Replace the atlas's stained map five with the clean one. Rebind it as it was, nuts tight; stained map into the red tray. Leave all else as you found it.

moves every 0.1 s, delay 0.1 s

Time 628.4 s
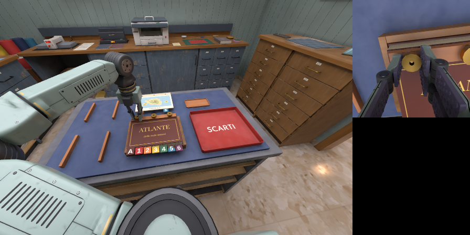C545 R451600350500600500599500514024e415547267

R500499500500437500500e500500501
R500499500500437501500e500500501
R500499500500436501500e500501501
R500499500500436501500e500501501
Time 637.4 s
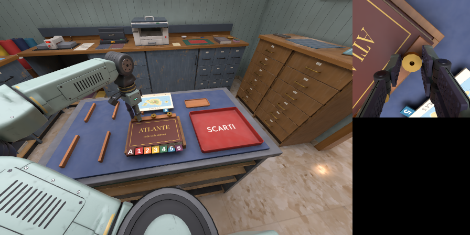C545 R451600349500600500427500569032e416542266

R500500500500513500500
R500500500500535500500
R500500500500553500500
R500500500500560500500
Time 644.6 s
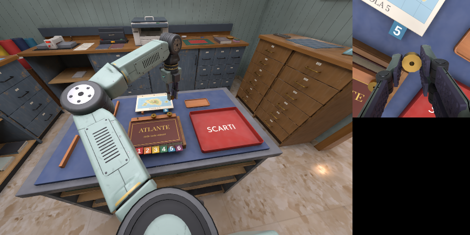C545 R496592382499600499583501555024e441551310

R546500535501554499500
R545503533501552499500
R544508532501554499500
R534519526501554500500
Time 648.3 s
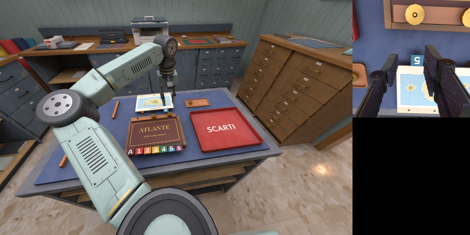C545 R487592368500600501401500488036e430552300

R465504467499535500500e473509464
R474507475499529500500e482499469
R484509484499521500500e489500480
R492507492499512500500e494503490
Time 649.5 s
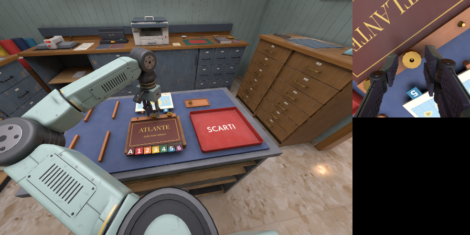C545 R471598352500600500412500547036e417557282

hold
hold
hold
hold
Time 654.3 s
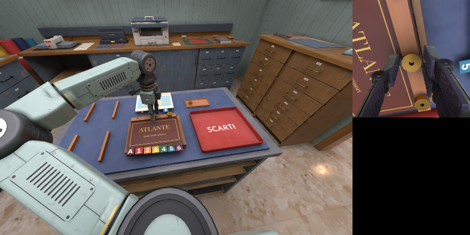C545 R471600352501600500519500598033e418549279

R500500500500563500500
R500500500500564500500e499508504
R500500500500565500500
R500500500500564500500e501498501
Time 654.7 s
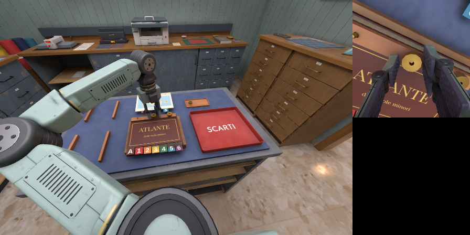C545 R471600352501600500589500546033e417555282

R500501500500564500500e501497500
R500500500500563500500
R500500500500564500500e500500500
R500500501500563500500
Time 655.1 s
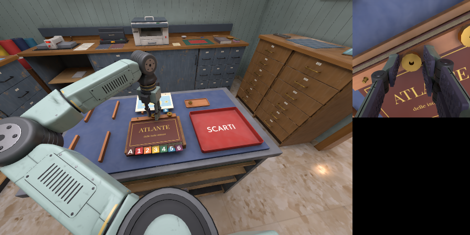C545 R471600352500600499591500459033e417556282

R500500500500563500500e501494498
R501500500500565499500e500498499
R500500500500563500500
R500500500500564500500e500501500
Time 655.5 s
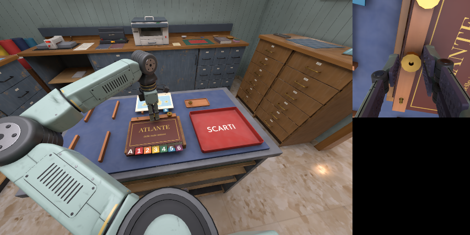C545 R471600353499600500525500403033e417555282

R500500501500563500500
R500499500500564500500e501494498
R501500500500564499500e500498499
R500500500500560500482
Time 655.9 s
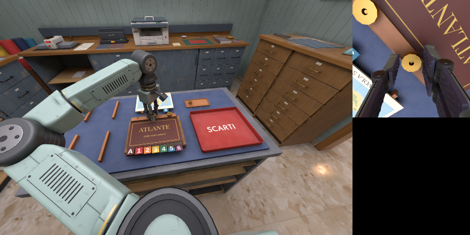C545 R471600353500600500440500420033e417556282

R500500500500540500500
R500500500
hold
hold
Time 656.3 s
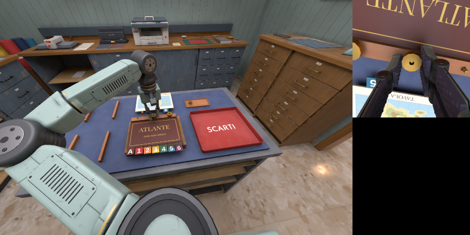C545 R471600353500600501406500466025e417558282

hold
R500500499499496500500
R500500499499475500500
R500500500500452500500
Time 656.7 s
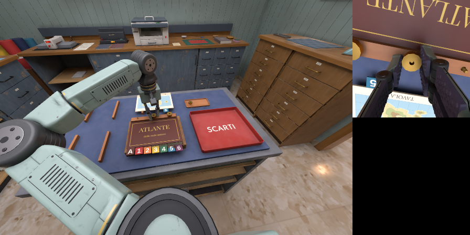C545 R471600353500600501407500464024e417557282

R500500500500439500500
R500500499500436500500
R500500499500436500500
R500500499500436500500
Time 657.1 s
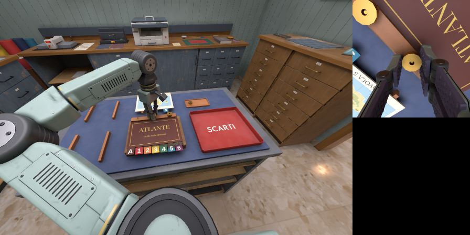C545 R471600353500600501457500410024e418551280

R500500499500435500500e503491498
R500500500500436500500
R500500500500437500500e500501501
R500500500500437500500e500500501
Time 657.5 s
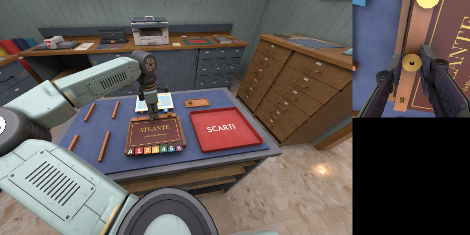C545 R471600353500600500545500411024e419546279

R501500500500436500500e499505502
R501500500500437500500e501498500
R501500500500437500500e499503501
R500500500500437500500e500498499
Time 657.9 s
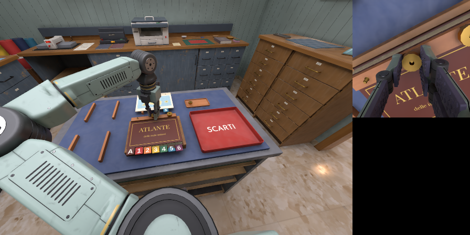C545 R471600353500600500598500479024e419546279

R500500500500435500500e499503501
R500500500500436500500e501497499
R501500500500436500500e500502501
R501500500500435500500e501497499
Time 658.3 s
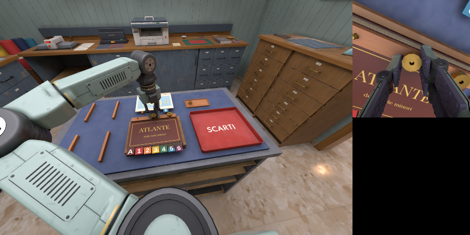C545 R471600352500600500578500563024e419546279

R500500500500437500500e500502501
R500500500500437500500e502496500
R500500500500437500500e504490498
R500500500500440500500e502495500
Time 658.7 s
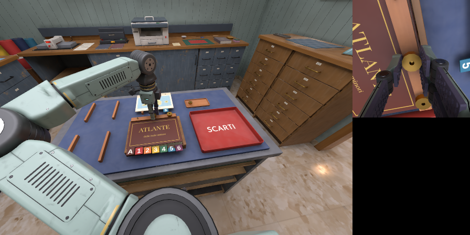C545 R471600352501600500499500600024e419546278

R500500500499460500500
R500500500499484500500
hold
hold
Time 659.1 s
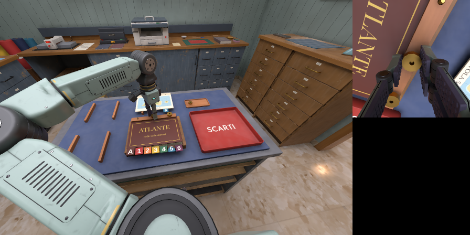C545 R471600352501600500445500583024e420544278

R500500500500500500510
R500500500500500500509
hold
hold
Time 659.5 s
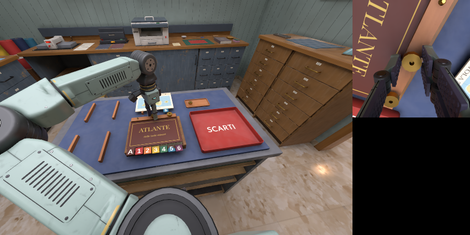C545 R471600352500600501445500583032e420544278

R500500500500504500500
R500500500500525500500e497512504
R500500500500548500500
R500501500500561500500
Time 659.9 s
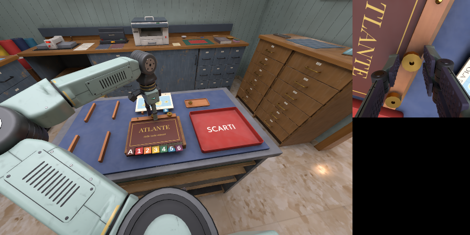C545 R471600352500600500456500590033e419546278

R500500500500563500500
R500500500500565500500
R500500501500563500500e499511505
R500501500500564500500e500505503
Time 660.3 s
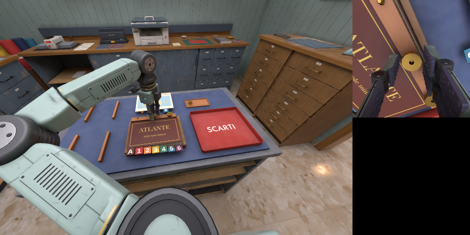C545 R471600352501600500541500591033e417554281

R500500500500563500500e500502501
R500500500500564500500e500499500
R499500500500564500500
R500500500500563500500e500499500
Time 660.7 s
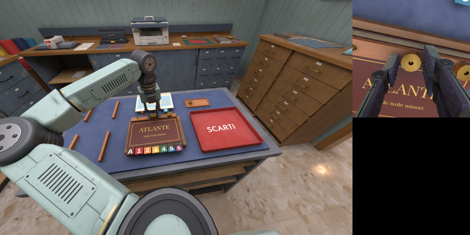C545 R471600353500600500597500525033e417555282

R500500500500564500500e500500500
R500500500500564500500e501497500
R500500501500563499500e500498499
R500500501500564500500
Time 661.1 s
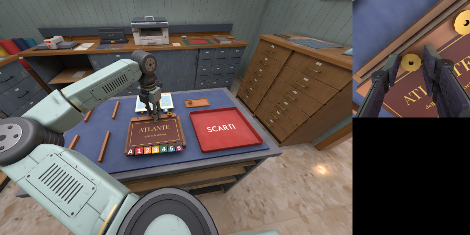C545 R471600352500600500580500440033e417556282

R500500500500563500500e500497498
R501500500500564500500
R500500500500564500500e500498499
R500500500500564499500e499501499
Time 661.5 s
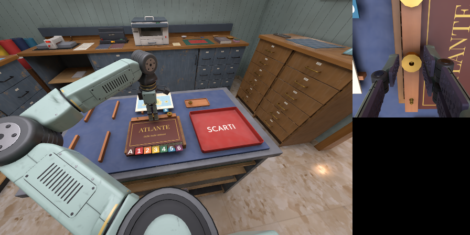C545 R471600353499600500503500400033e417555282

R500500500500565500500e500500500
R500500500500564500500e500499499
R500500500500560500482
R500500499500538500500
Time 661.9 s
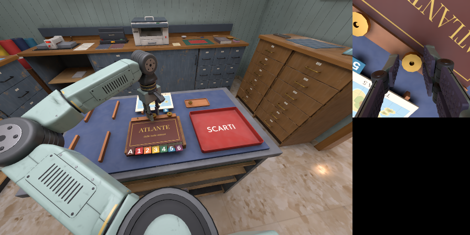C545 R471600353500600501423500436033e417556282

hold
R500500500500503500500
hold
hold
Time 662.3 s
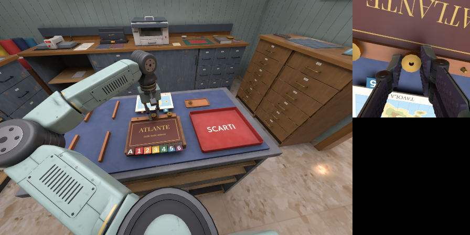C545 R471600352500600501406500466025e417557282

hold
hold
R500500500500495500500
R500500500500475500500
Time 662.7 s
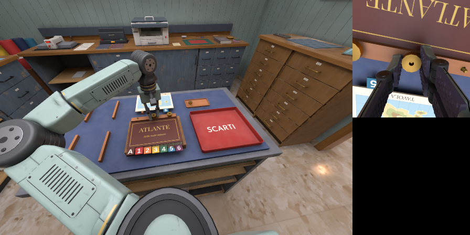C545 R471600352500600501406500466024e417557282

R500500500500452500500e503482495
R500500501500440500500
R500500500500437500500
R500500500500437500500
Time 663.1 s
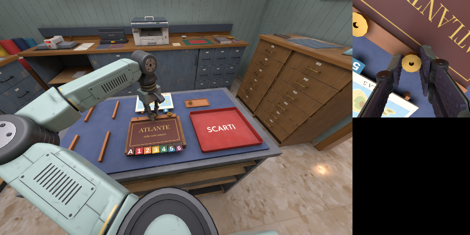C545 R471600353500600501439500421024e418552281

R500500500500437500500e503491498
R500500500500436500500e502495499
R500500500500436500500e500502501
R500500500500435500500e501497500
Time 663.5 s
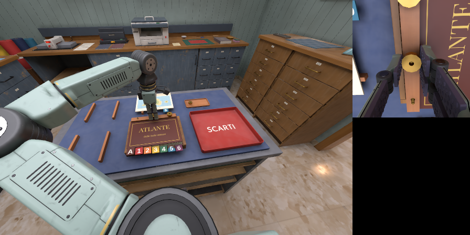C545 R471600353500600500522500402024e419547279

R500500500500436500500e500499500
R500500499500435500500e501497499
R500500499500435500500e500501500
R500500499500437500500e501499500
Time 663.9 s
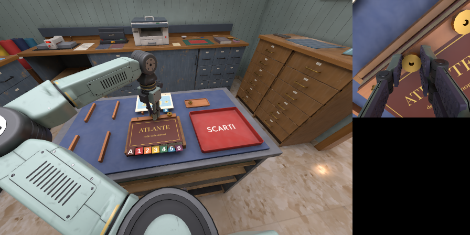C545 R471600353500600500591500458024e419546279

R500500499500437500500e500501500
R500500499500436500500e500499499
R500500499500436500500e499504501
R501500499500437500500e500500500
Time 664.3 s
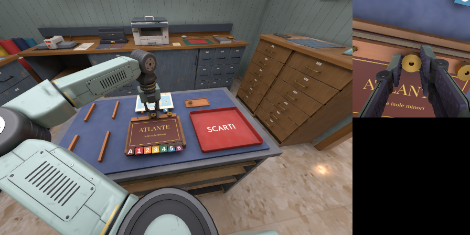C545 R471600353500600500589500545024e419546279

R501500499500437500500e499503501
R501500499500436500500e501497500
R501500500500436500500e500499500
R501500500500436500500e501497499
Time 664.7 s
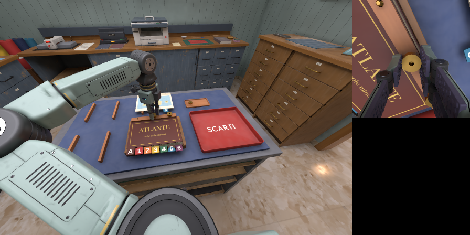C545 R471600352500600500521500598024e419547279

R501500500500440500500
R501500500500460500500
hold
hold
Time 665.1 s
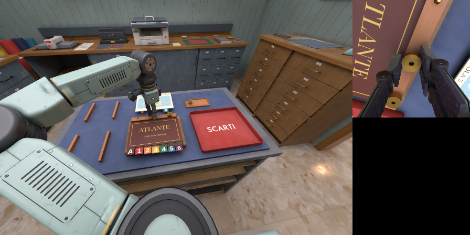C545 R471600352500600500447500585024e420543278

hold
R501500500500500500510
R501500500500500500509
hold
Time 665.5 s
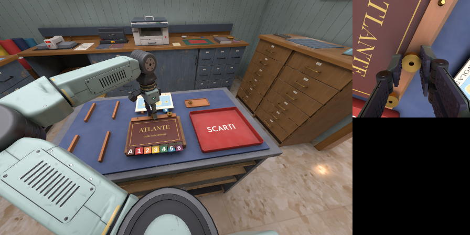C545 R471600352500600500444500583026e420543278

hold
hold
hold
R499500500500513500500
R499500500500535500500
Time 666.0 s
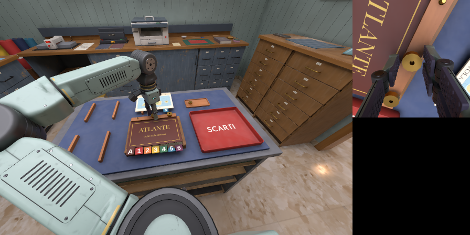C545 R471600352500600500445500583033e420543278

R500500500500552500500e494522507
R500500500500557500500
R500500500500558500500
R500500500500558500500
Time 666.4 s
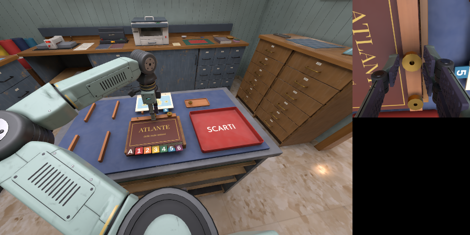C545 R471599352501600500503500600033e418550280

R500500500500559500500
R500501500500560500500e500504503
R500501500500558500500
R500500500500558500500e501500502
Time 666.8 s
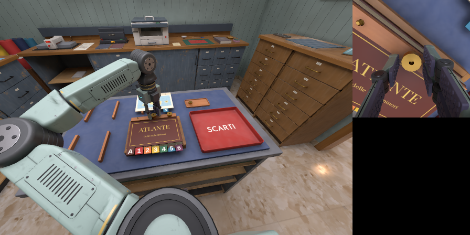C545 R471600352501600500576500565033e417555282

R500500500500559500500e501499501
R499500501500559500500e501499501
R500500500500559500500e501496499
R500500500500560500500
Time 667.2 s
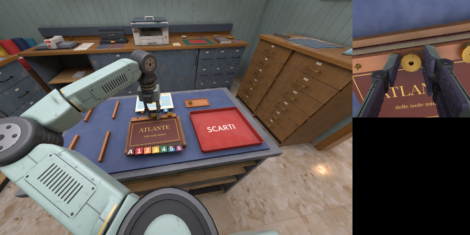C545 R471600352500600500599500489033e417555282

R500499500500559500500e500500500
R500500500500559499500e500498499
R500500501500558500500
R500500500500559500500e500499500
